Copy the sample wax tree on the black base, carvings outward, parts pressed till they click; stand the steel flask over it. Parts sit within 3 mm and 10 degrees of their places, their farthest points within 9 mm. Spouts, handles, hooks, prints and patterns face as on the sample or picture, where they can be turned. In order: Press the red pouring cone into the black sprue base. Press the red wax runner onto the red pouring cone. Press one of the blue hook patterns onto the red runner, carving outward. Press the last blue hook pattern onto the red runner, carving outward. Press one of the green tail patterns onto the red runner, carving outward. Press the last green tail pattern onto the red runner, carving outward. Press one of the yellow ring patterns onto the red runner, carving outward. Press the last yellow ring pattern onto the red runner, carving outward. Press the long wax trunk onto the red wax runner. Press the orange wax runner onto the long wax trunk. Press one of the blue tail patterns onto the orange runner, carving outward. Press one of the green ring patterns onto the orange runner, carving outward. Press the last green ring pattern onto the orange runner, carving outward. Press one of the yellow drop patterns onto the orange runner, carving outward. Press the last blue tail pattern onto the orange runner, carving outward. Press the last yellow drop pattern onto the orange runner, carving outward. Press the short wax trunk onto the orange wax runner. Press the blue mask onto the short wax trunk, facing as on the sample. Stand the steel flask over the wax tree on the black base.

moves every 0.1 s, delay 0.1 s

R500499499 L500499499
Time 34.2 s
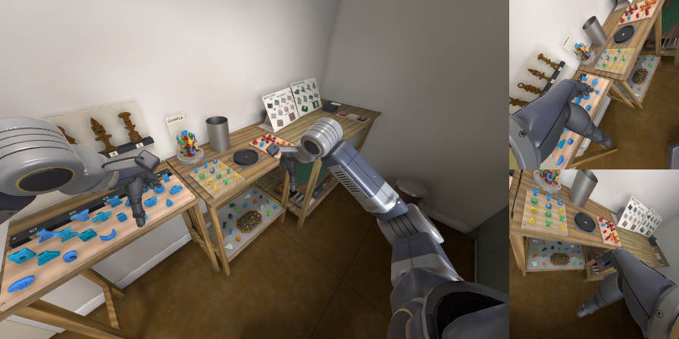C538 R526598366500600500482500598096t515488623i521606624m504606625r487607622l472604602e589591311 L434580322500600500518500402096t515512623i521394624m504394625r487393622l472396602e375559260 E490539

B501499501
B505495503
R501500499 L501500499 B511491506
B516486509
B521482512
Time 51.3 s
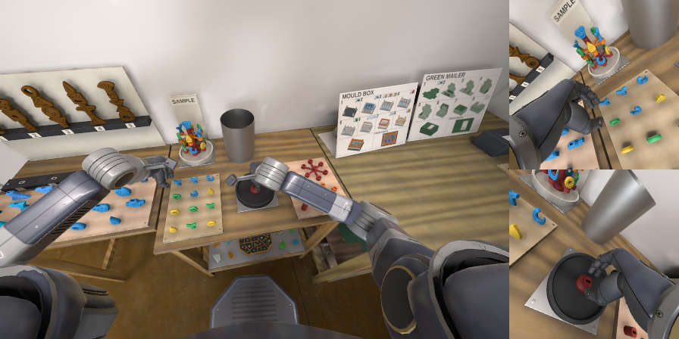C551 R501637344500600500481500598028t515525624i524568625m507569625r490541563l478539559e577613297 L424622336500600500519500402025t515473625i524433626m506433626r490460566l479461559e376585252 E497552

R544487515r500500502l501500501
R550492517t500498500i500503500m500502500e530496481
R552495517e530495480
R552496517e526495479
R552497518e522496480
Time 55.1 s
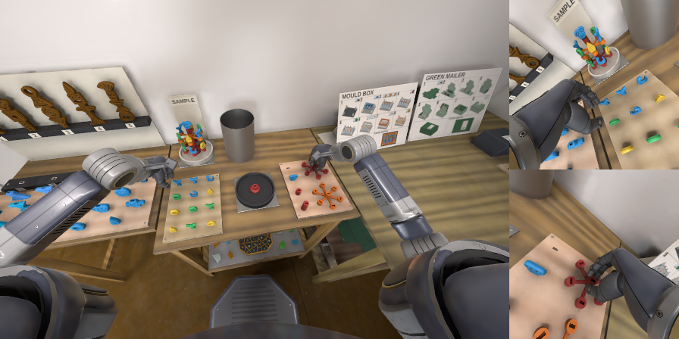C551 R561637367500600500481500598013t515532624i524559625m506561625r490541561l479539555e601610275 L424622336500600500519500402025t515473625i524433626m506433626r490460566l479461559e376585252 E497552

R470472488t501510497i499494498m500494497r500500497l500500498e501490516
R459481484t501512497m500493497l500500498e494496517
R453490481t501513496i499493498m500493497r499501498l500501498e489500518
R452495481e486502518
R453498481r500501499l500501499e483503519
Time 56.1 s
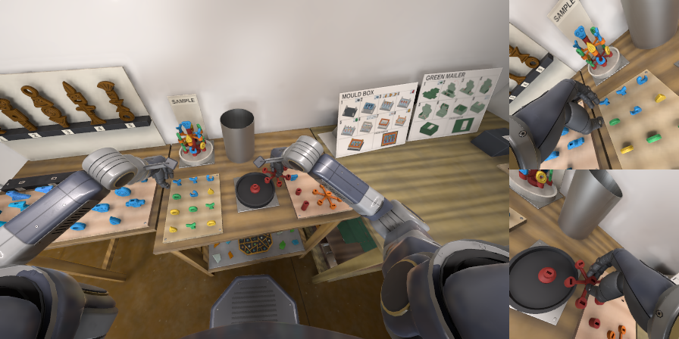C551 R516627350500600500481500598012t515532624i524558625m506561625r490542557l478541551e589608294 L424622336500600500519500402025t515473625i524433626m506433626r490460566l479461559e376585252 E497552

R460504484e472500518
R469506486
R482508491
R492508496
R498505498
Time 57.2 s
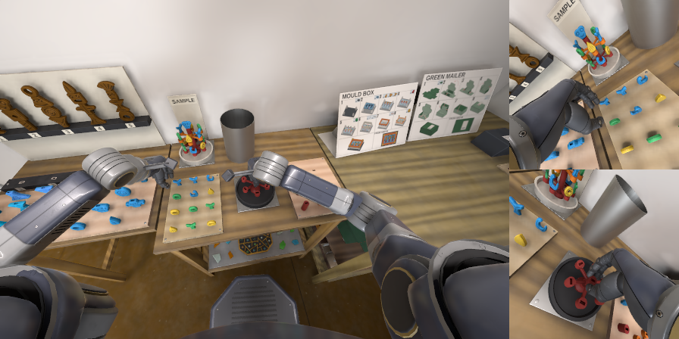C551 R499631343500600500480500598012t515532624i524558625m506561625r490543556l478541551e576609302 L424622336500600500519500402025t515473625i524433626m506433626r490460566l479461559e376585252 E497552

R502504499
R502504499
R501504499
hold
hold
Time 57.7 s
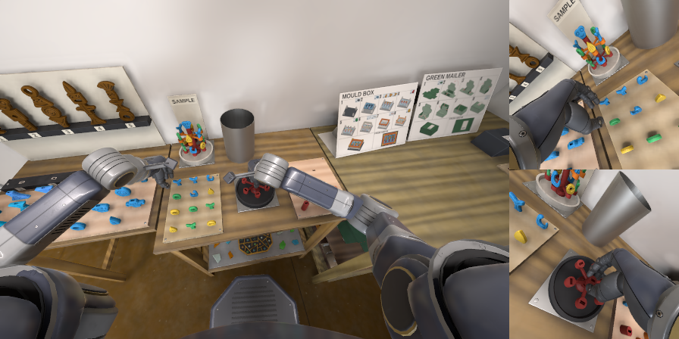C551 R499634343500600500479500598012t515532624i524558625m506561625r490543556l478541551e577610300 L424622336500600500519500402025t515473625i524433626m506433626r490460566l479461559e376585252 E497552

hold
R501504499
R501509499t500513496i498494498
R501510499
R501513499
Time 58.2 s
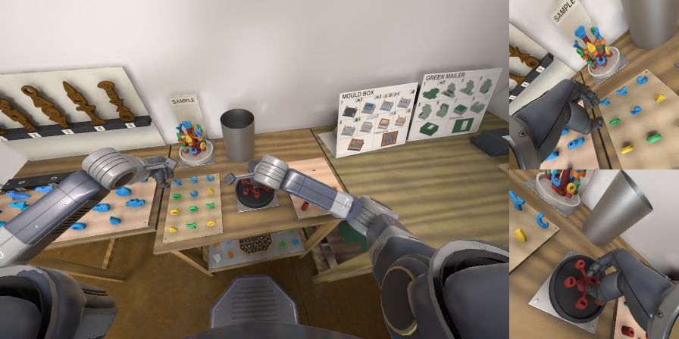C551 R499635343500600500479499598012t515532624i524558625m506560625r490543556l478541551e577611300 L424622336500600500519500402025t515473625i524433626m506433626r490460566l479461559e376585253 E497552

hold
Rt502514496
hold
R502512499
R502511499t501511497i499496498m500495498
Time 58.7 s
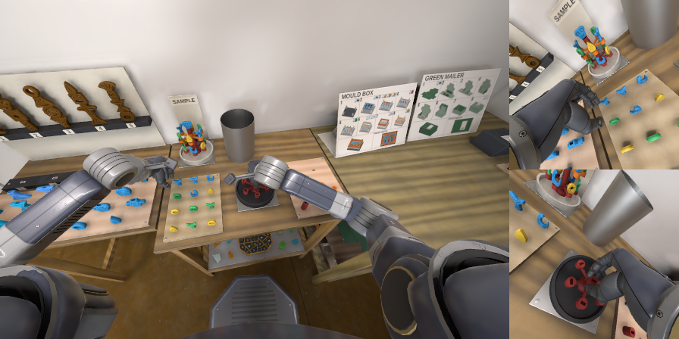C551 R499635344499600501479499598012t514532624i523558625m506560624r490543556l478541551e577611300 L424622337500600500519500402025t515473625i524433626m506433626r490460566l479461559e376585254 E497552

R502506499t500504499i500499499m500498499
R502500499t500499500i500501500m500501500e501497503
R502499499t500497500i500502500m500502500
Rt500497500i500503500m500503500
R501499498t500496500i500504500m500504500
Rt500495500i500508500m500505500r500500503l500499502
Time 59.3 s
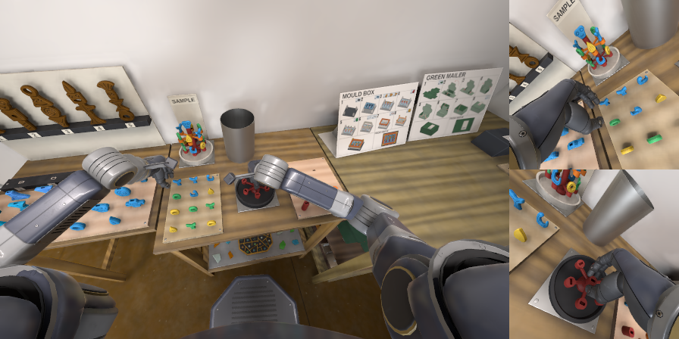C551 R499635343500600500479500598017t515529624i524560625m506563624r490543556l478541551e577610300 L424622336500600500519500402025t515473625i524433626m506433626r490460566l479461559e376585252 E497552

Rt500497501i500506501m500504501r500499504l500498505
Rr500498507l500499504
Rr500499504
R501499499r500501503l501500502
R501493499r500500502
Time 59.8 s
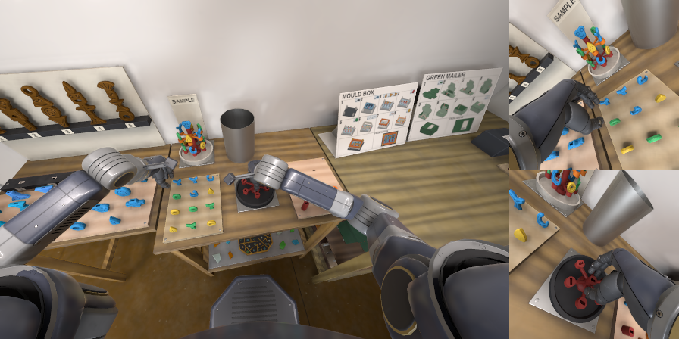C551 R499635343500600500479500598028t515525625i524568626m506568625r490541562l478540556e577610300 L424622336500600500519500402025t515473625i524433626m506433626r490460566l479461559e376585252 E497552

R504487499i500501500l500500502
R516482499r500500502l500500502
R532481500r500500502 L502499499
R545484500r500499501e531497482 L505496501
R552488499t500498500i500502500m500503500r500499501l500499501e535498474 L510494504
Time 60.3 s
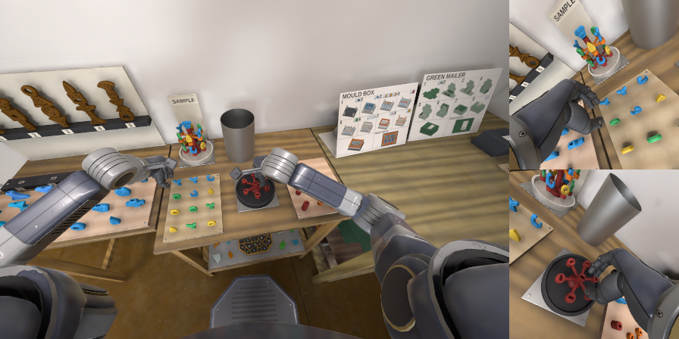C551 R506628343500600500479500598028t515525625i524569626m506568625r490541565l478540559e581609299 L424622336501600500519500402025t515473625i524433626m506433626r490460566l479461559e376585252 E497552

R554491499500501500500e534501468 L521497510
R553493500e530501466 L531503516
R553494500m500501500e527500465 L538509520
R553494500e523500465 L540512522
R553493500e520499465 L541515522
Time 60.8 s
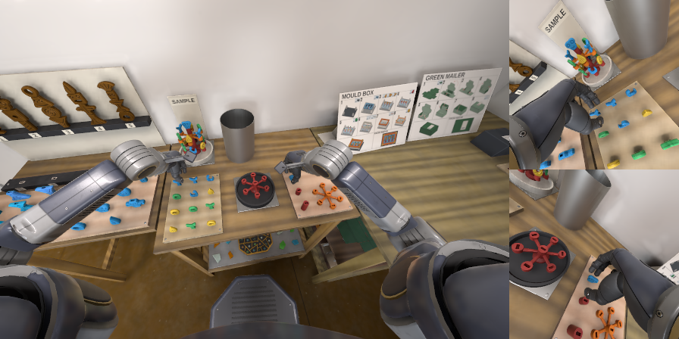C551 R534623344500600500480500598032t514523625i524570626m507571625r490540566l478539560e599609282 L436623343500600500519500402025t515473625i524433626m506433626r490460566l479461559e380586268 E497552

R553493500e517497467 L539518519
R553494499500501500500e514496469 L528524513
R552495499 L515529507
R546497499 L506527503501500500500
R537500499 L501523500
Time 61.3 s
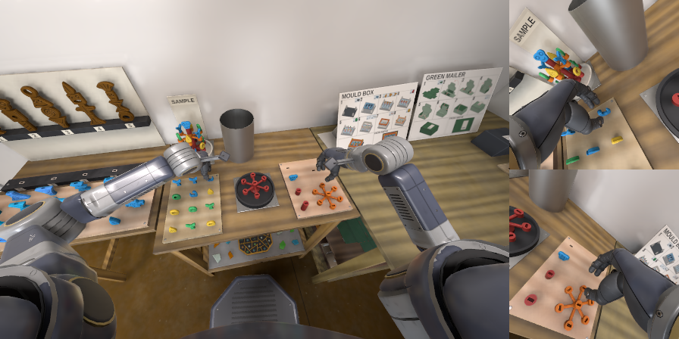C551 R562620344499600500481500598032t514523625i524570626m507571625r490540566l478539560e607608263 L453635353500600499519499402025t515473625i524433626m506433626r490460566l479461559e390591284 E497552

R524504500 L499516499
R513506500 L499509499
R505504499 L499504499
hold
hold
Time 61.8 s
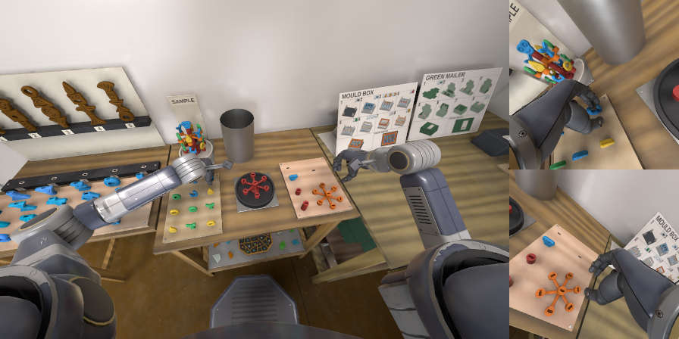C551 R575622345500600500481500598032t514523625i524570626m507571625r490540566l478539560e608609257 L453643353500600500519500402025t515473625i524433626m506433626r490460566l479461559e392595283 E497552

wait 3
R499500499
hold
hold
R499499499
hold
Lt500495500i500505500m500505500
L499500500t500494500i500506500m500506500
L499501500t500494500i500506500m500506500
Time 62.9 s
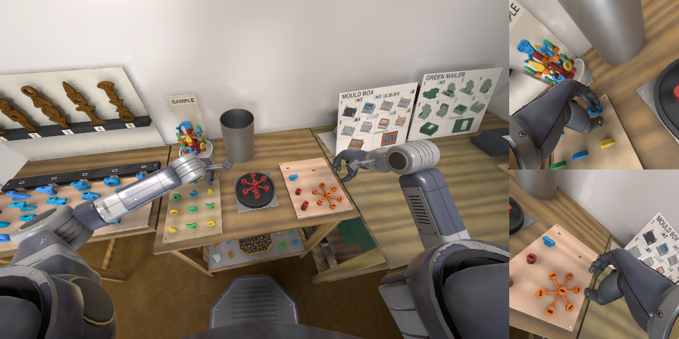C551 R574622345500600500481500598032t514523625i524570626m507571625r490540566l478539560e607609257 L453643353500600500519500402021t515471625i524435626m506436626r490460566l479461559e392595283 E497552

Lt500495500i500506500m500506500
Lt500495500i500506500m500506500
Lt500495500i500507500m500506500
Lt500495500i500507500m500506500
Lt500496499i500503499m500502499
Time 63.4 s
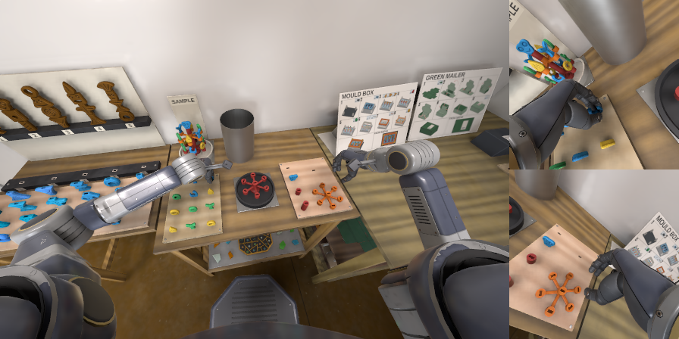C551 R574622345500600500481500598032t514523625i524570626m507571625r490540566l478539560e608609257 L453643353500600500519500402006t515465625i524444627m506444626r490460566l479461559e392595282 E497552

L500500499t501491496i499504497m500504497r500499499l500500499
Lt501485494i498506496m500506495r500500497l500500497
L499498499t501484494i498507497m499507496e499496502
L499492499t501486495m499507497r500500497l501500497
L502486498r500500497
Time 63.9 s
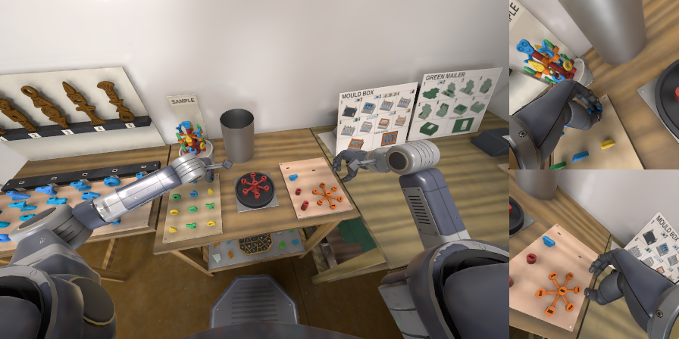C551 R574622345500600500481500598032t514523625i524570626m507571625r490540566l478539560e607609257 L453642353500600500519500402004t515463624i524444626m506444625r490460563l479461556e392595283 E497552

L516481492r500500497l501499498
L530478485i498508497r500500497l500500498
L541479480e522495528
L546482478r500499497l500500498e529494532
L548485477e535496532
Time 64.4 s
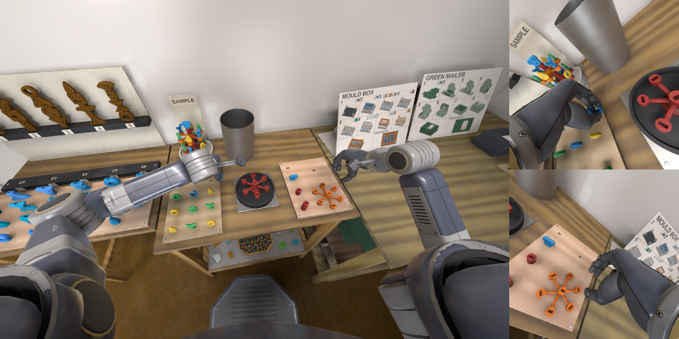C551 R574622345500600500481500598032t514523625i524570626m507571625r490540566l478539560e608609257 L467632347500600500519500402004t515463624i524445626m506445625r490460559l479461553e397592291 E497552

L547487476
L547488476r499499499l500499499
L547490477
L542496480e544499519
L534503483t502486495r500499499l500499499e536500512
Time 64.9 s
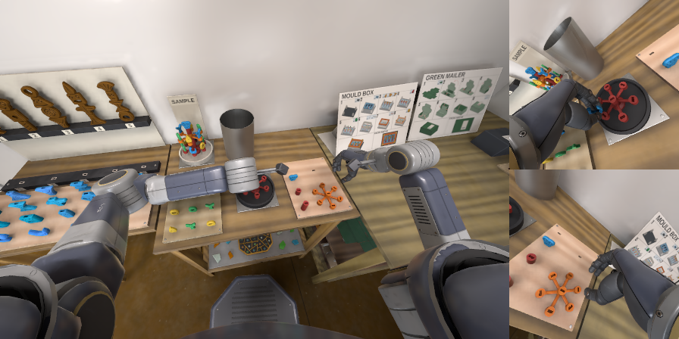C551 R574622345500600500481500598032t514523625i524570626m507571625r490540566l478539560e607609257 L490626336500600500519500402003t515463624i524445626m506445625r490459557l479459552e419592306 E497552

L520508489e521502505
L508510494
L501507498
hold
hold
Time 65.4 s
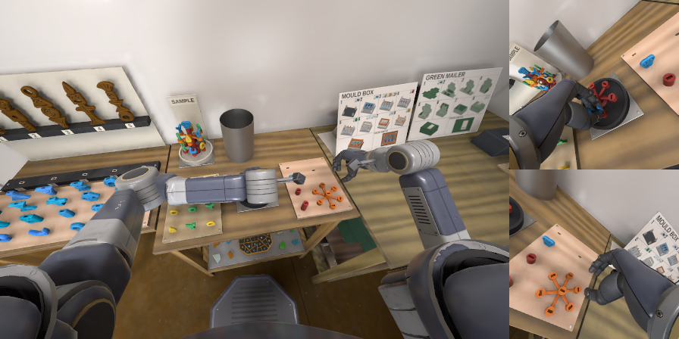C551 R574622345500600500481500598032t514523625i524570626m507571625r490540566l478539560e607609257 L501630332500600500519500402003t515463624i524444626m506445625r490458556l478458551e429593309 E497552

hold
hold
hold
L498499499
L497500499
hold
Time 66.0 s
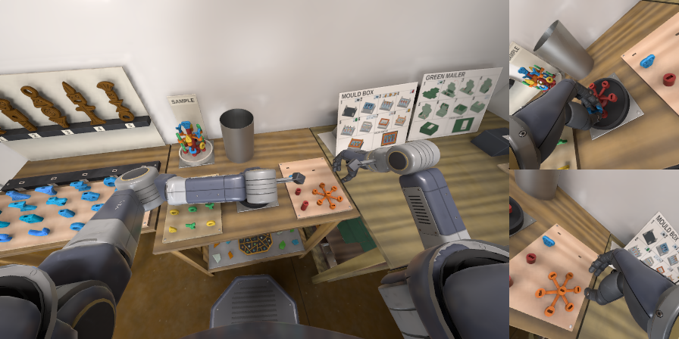C551 R574622345500600500481500598032t514523625i524570626m507571625r490540566l478539560e607609257 L501630332500600500519500402003t515463624i524444626m506445625r490458556l478458551e428593309 E497552

hold
hold
L500500499500501500500
L500502499500502500500
L499504499
L499505499500501500500
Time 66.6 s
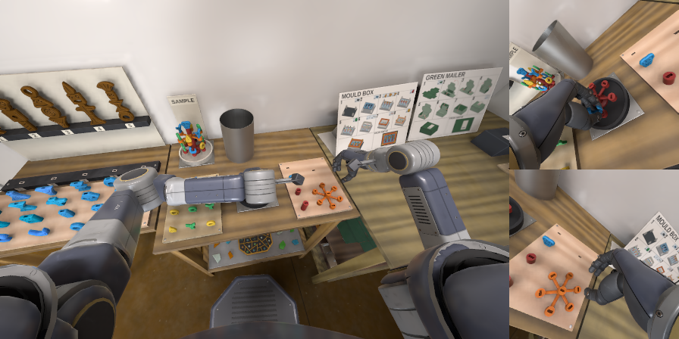C551 R574622345500600500481500598032t514523625i524570626m507571625r490540566l478539560e607609257 L500630332500600500517500401003t515463624i524444626m506445625r490458556l478458551e428593309 E497552

L499506499
L499505499
L499503499
hold
hold
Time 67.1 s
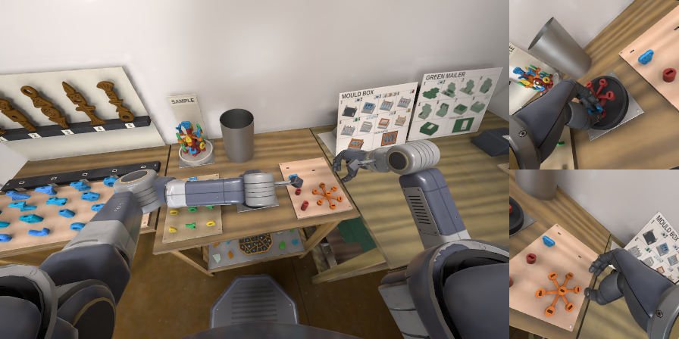C551 R574622345500600500481500598032t514523625i524570626m507571625r490540566l478539560e607609257 L500633332500600500516500401003t515463624i524444626m506445625r490458556l478458551e427594308 E497552

hold
L500503498t503478491i497512495m499511494r500499500l500500501
L500506498t504469485i496517492m499516491
L499508498
L499509498t505469485
L499509498l501500499
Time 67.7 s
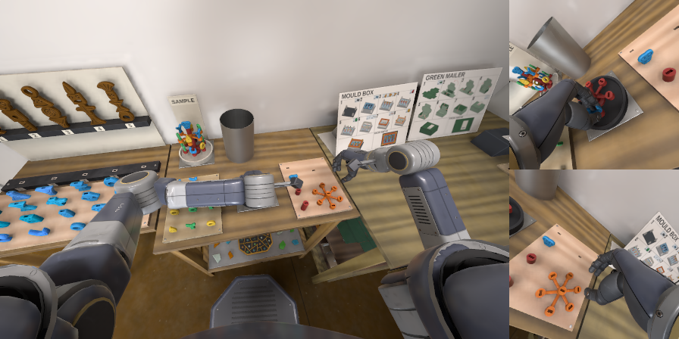C551 R574622345500600500481500598032t514523625i524570626m507571625r490540566l478539560e607609257 L501634332500600501516501401002t515462624i521445625m506446624r490457556l478458551e427595308 E497552

hold
hold
L499503498t502483494i500509497m500507497
L499499498t500499500i500499500m500500501l500500501
L499498498t500502500i500499500m500499500
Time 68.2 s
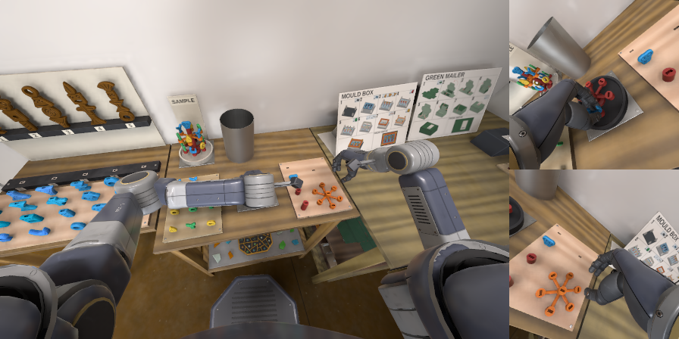C551 R574622345500600500481500598032t514523625i524570626m507571625r490540566l478539560e607609258 L501634332500600500516500401003t514463624i521445625m506445625r490457556l478458551e427595308 E497552

Lt500503500i499498500m500498500
Lt500503500i499497500m500497499
Lt500506500i500494500m500494500r500501502l500501501
Li502494500m500493500r500500504l501502503
Li503496500m500495500r500501504l501503504
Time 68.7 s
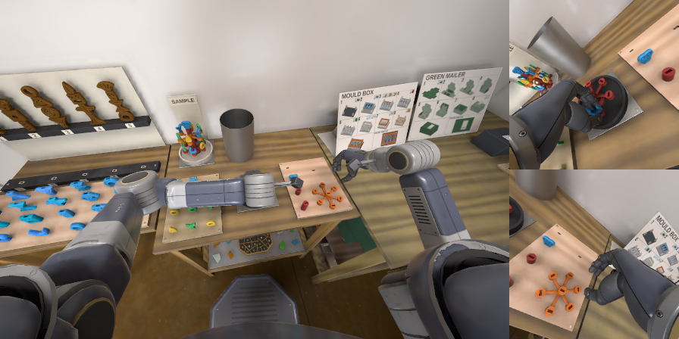C551 R574622345500600500481500598032t514523625i524570626m507571625r490540566l478539560e607609257 L501633331500600500516500401015t514469624i520439625m506439625r490458557l478459552e427595308 E497552

Lt501501500m500498500l501501505
L499499499r500503504
L499494499r500502504l500500503
L498486499r500501504e500492504
L494476499l500500502e498487506
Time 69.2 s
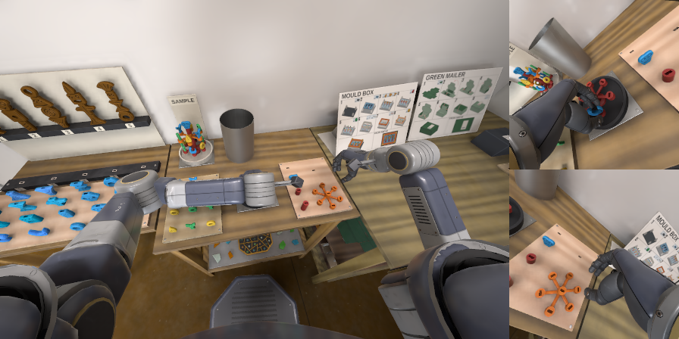C551 R574622345500600500481500598032t514523625i524570626m507571625r490540566l478539560e607609257 L501632332500600500516500401020t515471624i523436625m506436625r490460564l479461558e427595308 E497552

L488471500
L472480501
L456493502500499500500t500503500i501497500m500497500e458499484
L448501502e450501476
L448504502t500502500e450502470
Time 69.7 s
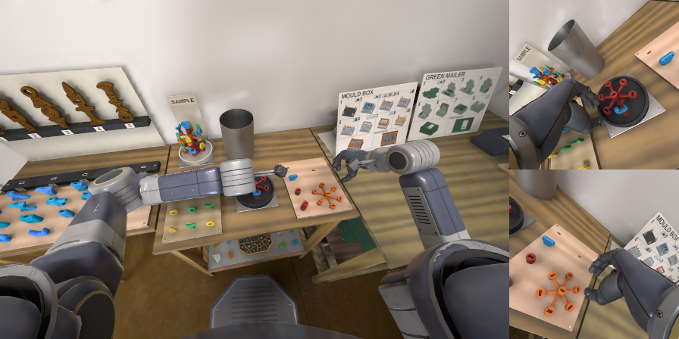C551 R574622345500600500481500598032t514523625i524570626m507571625r490540566l478539560e607609257 L486623332500600500517500401023t515472624i524435625m506434625r490460566l479461560e417591306 E497552

L449506501i500499500e452503465
L450506502500499500500e455501461
L450506502e459499457
L450507502e463498453
L450509502e468498451
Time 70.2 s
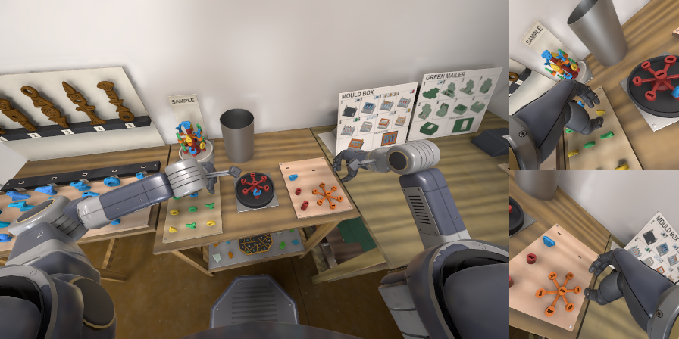C551 R574622345500600500481500598032t514523625i524570626m507571625r490540566l478539560e607609257 L459626334500600500518500402026t515473624i524433625m506433625r490460566l479461560e392591286 E497552

L452511502e475499452
L464518501e484502461
L478525500500499500500e493506473
L490527500e500509485
L497523500e502510491
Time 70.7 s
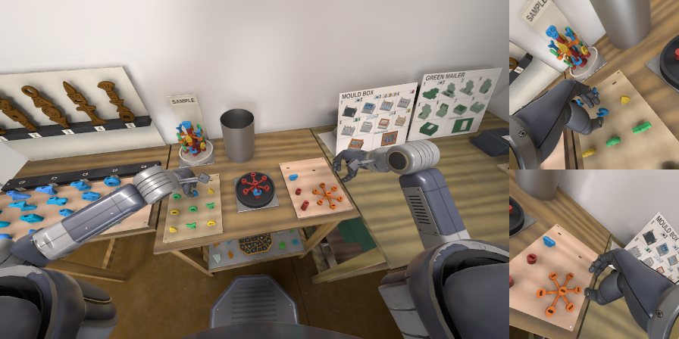C551 R574622345500600500481500598032t514523625i524570626m507571625r490540566l478539560e608609257 L440636335500600500518499402026t515473624i524433625m506433625r490460566l479461560e381592264 E497552

L500516499e503507496
L500510499e502504499
L500504499
hold
hold
